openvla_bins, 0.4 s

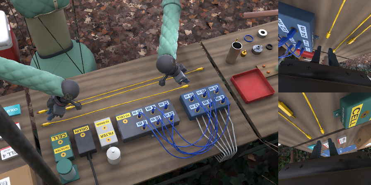R -417 107 1354, -58 57 59, 21 80 -56, 24. L 236 -70 1482, 55 28 78, -37 -76 54, 24. Camera 1305, 2 -53 -85

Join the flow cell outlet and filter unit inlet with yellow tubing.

114 146 154 136 112 127 55 124 144 155 142 140 135 55
